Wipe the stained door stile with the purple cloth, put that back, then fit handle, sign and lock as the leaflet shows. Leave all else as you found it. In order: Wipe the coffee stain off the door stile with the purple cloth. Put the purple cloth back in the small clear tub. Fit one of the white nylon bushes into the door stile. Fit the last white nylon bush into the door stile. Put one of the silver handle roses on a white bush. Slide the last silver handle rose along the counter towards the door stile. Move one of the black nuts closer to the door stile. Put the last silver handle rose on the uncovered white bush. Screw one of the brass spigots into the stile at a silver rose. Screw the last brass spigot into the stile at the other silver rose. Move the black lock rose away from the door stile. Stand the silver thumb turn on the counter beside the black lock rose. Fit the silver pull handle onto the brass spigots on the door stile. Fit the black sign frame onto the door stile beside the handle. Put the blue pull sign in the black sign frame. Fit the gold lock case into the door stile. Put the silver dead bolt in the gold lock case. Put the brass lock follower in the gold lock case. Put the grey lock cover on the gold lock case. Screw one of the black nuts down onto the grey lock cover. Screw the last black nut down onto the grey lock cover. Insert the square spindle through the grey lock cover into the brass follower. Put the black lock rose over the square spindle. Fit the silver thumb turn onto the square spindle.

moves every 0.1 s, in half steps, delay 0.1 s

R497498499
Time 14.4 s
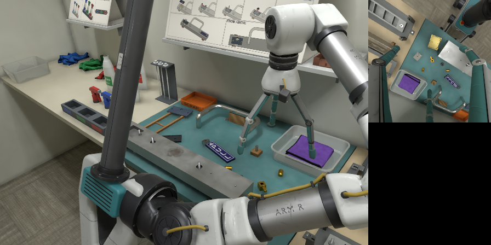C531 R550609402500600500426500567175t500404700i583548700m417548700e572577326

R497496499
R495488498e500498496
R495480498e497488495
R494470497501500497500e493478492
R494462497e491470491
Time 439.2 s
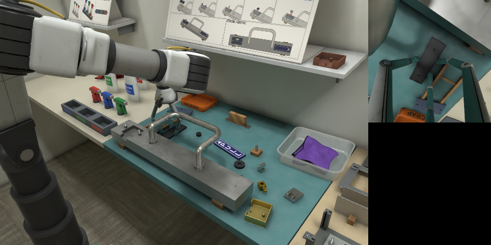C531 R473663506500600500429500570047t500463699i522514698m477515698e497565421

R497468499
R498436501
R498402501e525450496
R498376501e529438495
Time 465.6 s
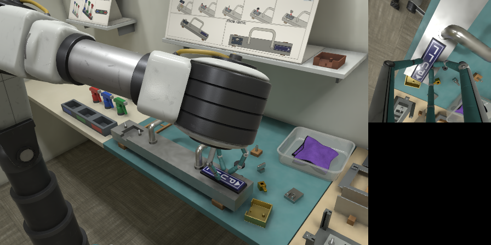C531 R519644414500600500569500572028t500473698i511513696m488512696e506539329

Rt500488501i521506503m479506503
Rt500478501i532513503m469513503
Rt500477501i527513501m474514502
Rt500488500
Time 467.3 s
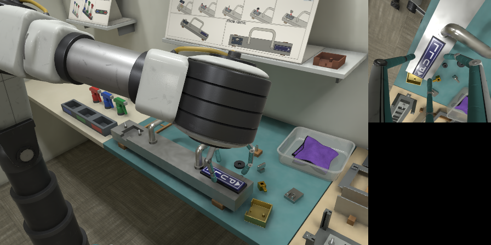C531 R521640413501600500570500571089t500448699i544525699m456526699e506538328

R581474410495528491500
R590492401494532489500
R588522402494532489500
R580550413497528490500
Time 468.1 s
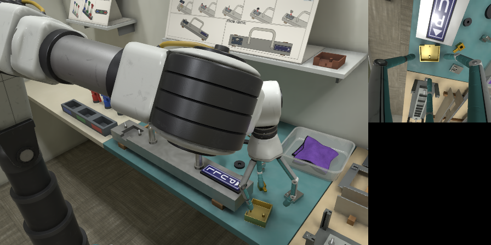C531 R545649388508600495587495549089t500448699i544525699m456526699e501533320

R499522498
hold
hold
R497498499
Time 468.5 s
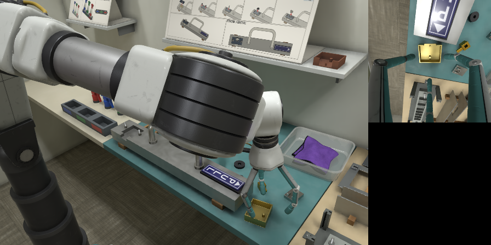C531 R545652388509599495587495549089t500448699i544525699m456526699e501534320

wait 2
R498512501
R498528501
R498538501
R498538501
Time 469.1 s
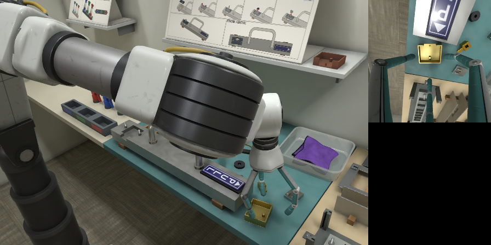C531 R545654388509599495587495549089t500448699i544525699m456526699e502535321

R496524502
hold
hold
R497498499
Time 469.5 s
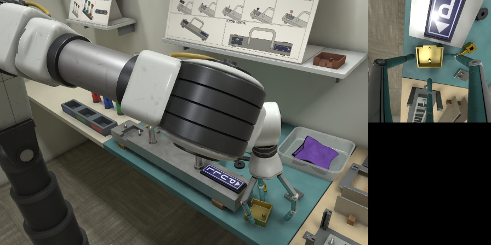C531 R545659388509599495587495549089t500448699i544525699m456526699e503537323

hold
hold
Rt500511500i491495500m504498500
hold
hold
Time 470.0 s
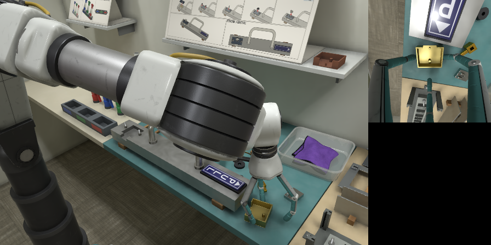C531 R545659388509599495587495549081t500454699i540524700m458524699e503537323

Rt500509500i491493499
Rt500510500i490491499
Rt500511499i490489498
Rt500513499i491487499
Rt500514498i492485498
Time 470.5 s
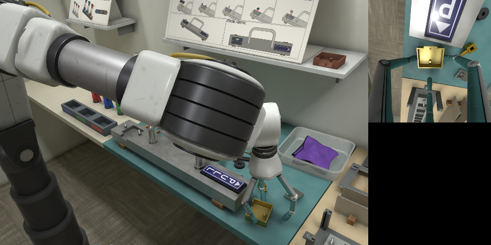C531 R545659388509599495587495549078t500457700i539525700m459524699e503537323

Ri493485498
hold
hold
R499488498
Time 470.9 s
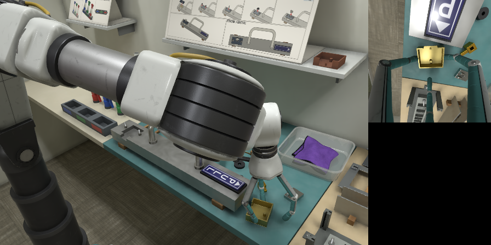C531 R545659388509599495587495549078t500459700i542525700m459524699e503537323

R501478497
R503468496
R501466497
R499474498
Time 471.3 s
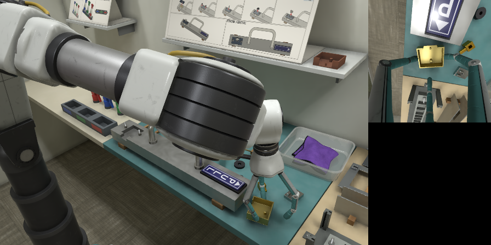C531 R546656387509599495587495549078t500459700i543524700m459524699e502536322

R497484499
hold
hold
hold
R507488492
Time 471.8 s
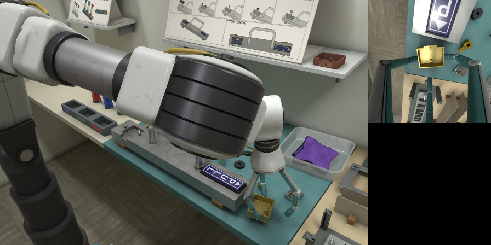C531 R546654387509599495587495549078t500459700i543524700m459524699e502535321

R518484483
R526490477
R526502477
R516510484
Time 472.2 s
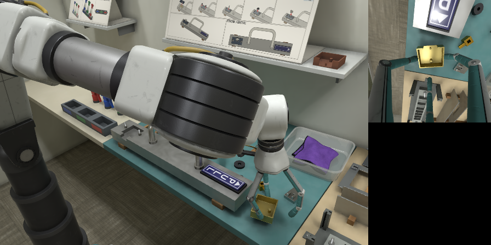C531 R549653385509599495587495549078t500459700i543524700m459524699e501534320

R507512492
R500508496
hold
R497500499
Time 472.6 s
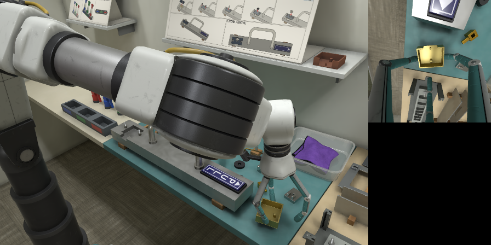C531 R551655383509599495587495549078t500459700i543524700m459524699e502535321

hold
hold
hold
R496502500
R496508500
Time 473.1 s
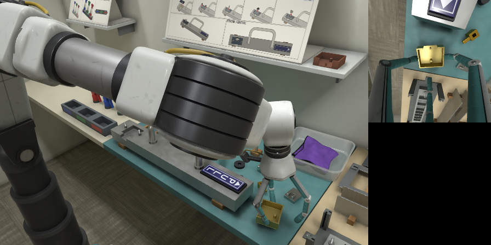C531 R551656383509599495587495549078t500459700i543524700m459524699e502535321

R497514499
R498514501
hold
R496502500
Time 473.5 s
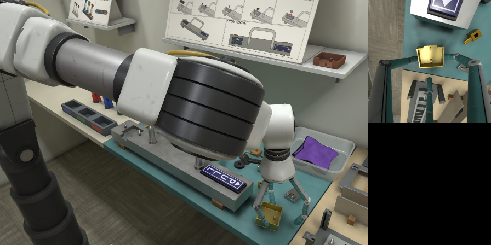C531 R551658383509599495587495549078t500459700i543524700m459524699e502536321

hold
hold
R497496499
hold
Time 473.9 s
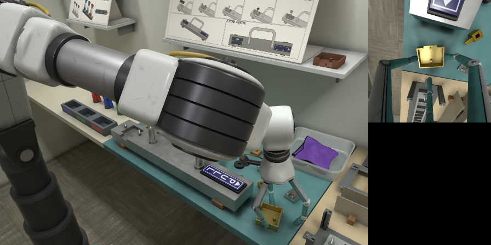C531 R551659383509599495587495549078t500459700i543524700m459524699e502536322

hold
Rt500487500i504502500m494503500
Rt500486501i505503500
Rt500486500i507504500
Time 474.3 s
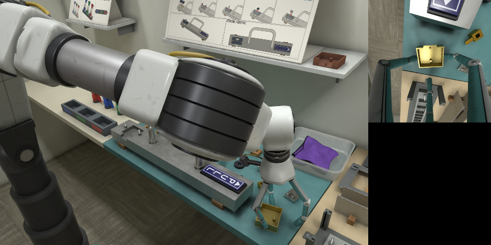C531 R551659383509599495587495549090t500449700i545525700m455526700e502536322

Ri502502500
Rt500501499i499500500
Rt500504500
Rt500504500
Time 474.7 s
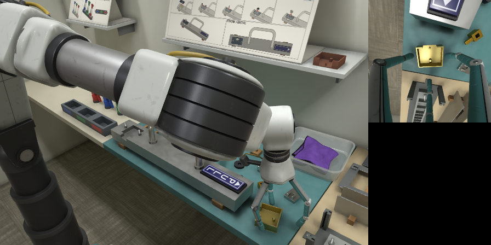C531 R551659383509599495587495549095t500445699i548527700m454527699e502536322

Ri499500500
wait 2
R498490501
R498482501
R497476499
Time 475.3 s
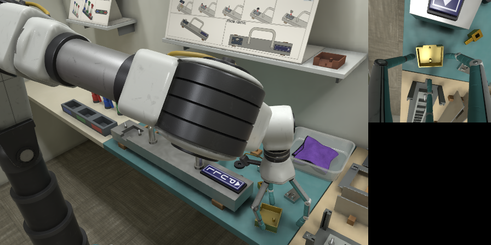C531 R551658383509599495587495549093t500448700i547527700m454527699e502536321

R496474500
hold
hold
R497494499
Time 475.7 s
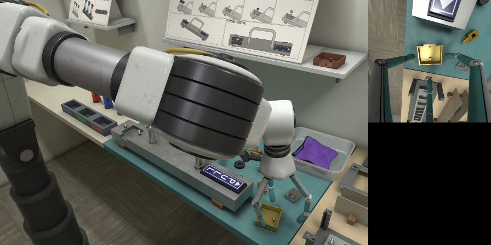C531 R551655383509599495587495549093t500448700i547527700m454527699e501535320

hold
hold
R496484500500494500500t500505500i495498500m505497500
R496474502498484501500t500511500i490495500m510495500
R493472504497462504500t500511500i490494500m511494500
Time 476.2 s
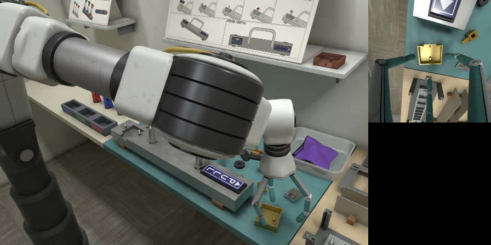C531 R551653383509599495586495551082t500454700i542524700m458524699e501534320

R489480506496444505500t500505500i496497500m504498500
R488486507497430506500t500502500i496498500m503498500
R486490508497424506500t500506499i493496499m506496499
R487490505497420506500t500501500i498499500m502499500
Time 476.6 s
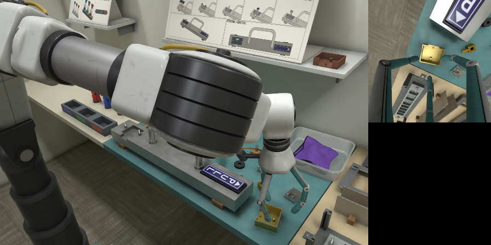C531 R550651384507600496563499578065t500461699i534520700m466520699e501533319

R485490506497420506500
R487490505497420506500i502501500
R485490506497420506500
R487490505497420506500
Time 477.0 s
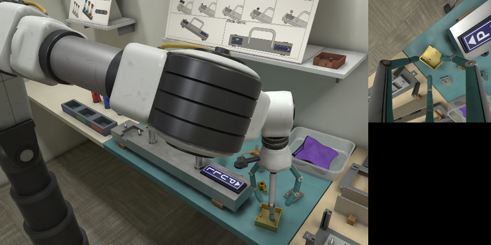C531 R548650385506600497527502596066t500461700i534520700m466520699e500533319

R485490506498420505500
R488490507498420505500
R488490507500420504500
R488490507500420504500
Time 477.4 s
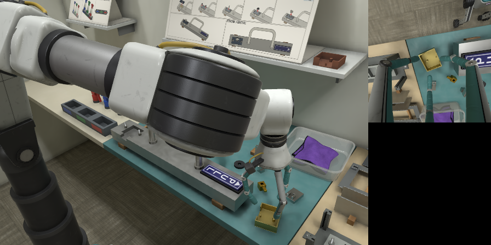C531 R546649386504600498482503598066t500461700i534520699m466520699e500532318

R487490505500420504500
R485490506500418504500
R485490506500418504500
R486494508500420504500
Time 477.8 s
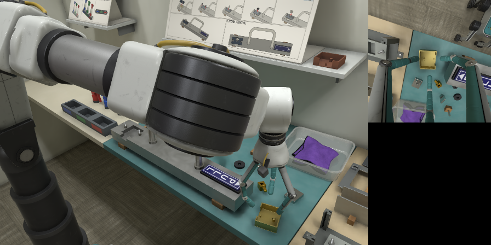C531 R544647387502600499436502576066t500461700i534520699m466520699e500532318

R488500507501426502500
R489516506501444502500
R493530504501464502500
R494528501
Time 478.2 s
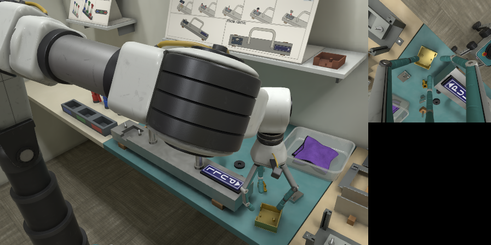C531 R542649388500600500413500550066t500461700i534520699m466520699e500533319

R497516499500494500500
hold
hold
hold
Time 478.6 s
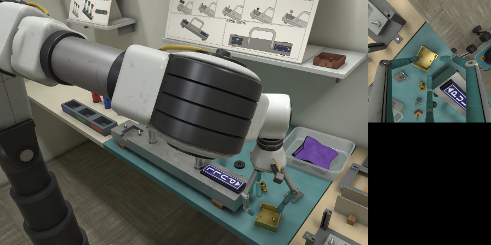C531 R542652388500600500412500547066t500461700i534520699m466520699e501534319

Rt500481500m499500500
hold
hold
hold
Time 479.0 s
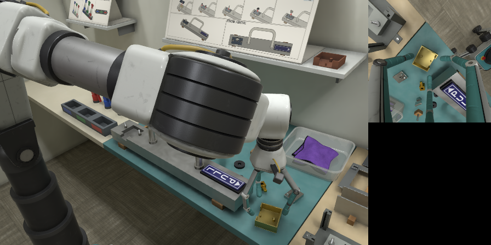C531 R542652388500600500412500547078t500442700i534520699m465520699e501534319

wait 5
R496512502
R496528502
R496538502
R498536501
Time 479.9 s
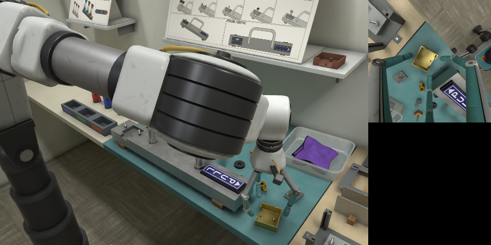C531 R542654388500600500412500547079t500442700i534520699m465520699e501534320

R499524498
R497512499
hold
hold
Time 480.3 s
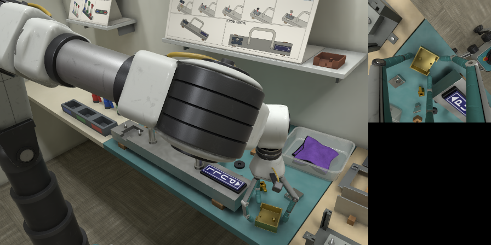C531 R543659388500600500412500547079t500442700i534520699m465520699e502537321

hold
Rt500511500i492495500m508495500
hold
Ri492495500m508495500
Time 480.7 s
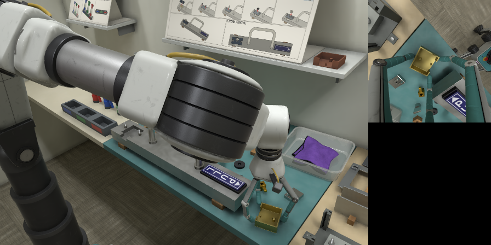C531 R543659388500600500412500547067t500448700i529517700m470517700e502537321

Rt500509500i492495500m508495500
Rt500513499i492494500m508494500
Rt500514499i492492499m509493499
Rt500514499i491490498m509490498
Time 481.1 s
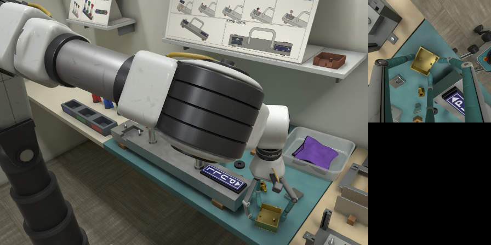C531 R543659388500600500412500547061t500450700i525517701m475517701e502537321

Rt500514499i492487497m509488497
Ri493486497m507486497
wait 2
R497484499
R497472499
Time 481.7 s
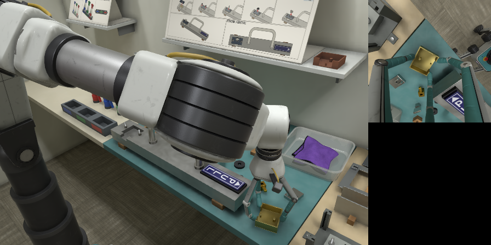C531 R543659388500600500412500547059t500448700i524515700m476515700e502537321

R498470501
hold
R496490500
hold
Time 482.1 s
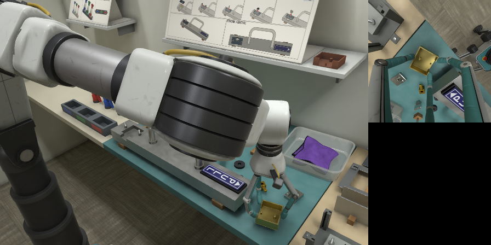C531 R543656388500600500412500547059t500448700i524515700m476515700e501535320

hold
R497474499
R497448499
R498408501
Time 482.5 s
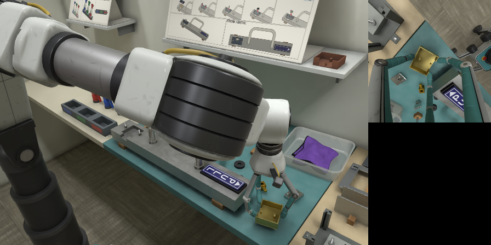C531 R543653388500600500412500547059t500448700i524515700m476515700e501534319

R496378502
R495358503
R487354509500498500500
R463374532500488500500
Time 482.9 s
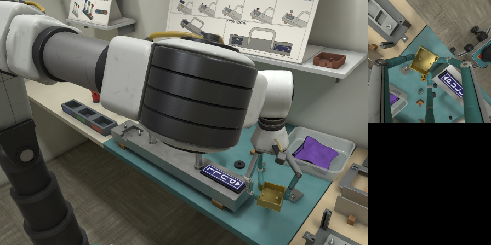C531 R543635388500600500412500547059t500448700i524514700m476515700e498529316

R435404556500478500500
R409442579498468501500
R396470593498464501500
R389490601498462501500
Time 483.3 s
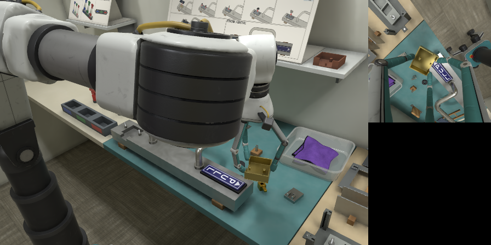C531 R530620399500600500406500534059t500448700i524514700m476514700e499527316

R387496602500462500500e540536556
R388498604500462500500
R391496605500460500500
R392496607501460502500
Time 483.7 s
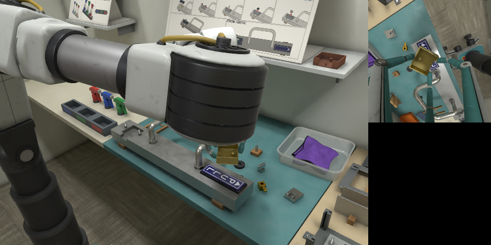C531 R512620416501600500401501512059t500448700i524514700m476514700e505534327

R396496609501460502500
R397496611501462502500
R396496614500462500500
R390496612500462500500
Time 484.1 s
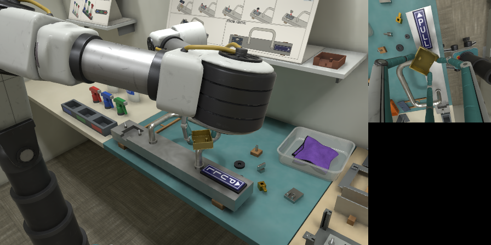C531 R498620432500600500400500493059t500448700i524514700m476514700e511541340

R386498608502460499500e521542634
R379498600502460499500
R376496595502460499500
R373496589500462500500
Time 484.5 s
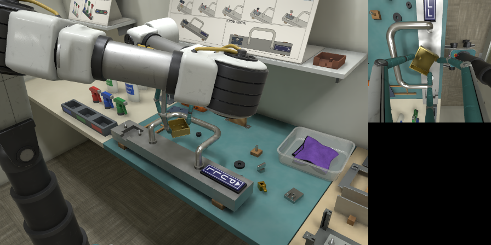C531 R479620450500600500404500471059t500448700i524514700m476514700e515549364

R376496590501462502500
R378498589501462502500
R380496593503460501500
R381496595502460499500
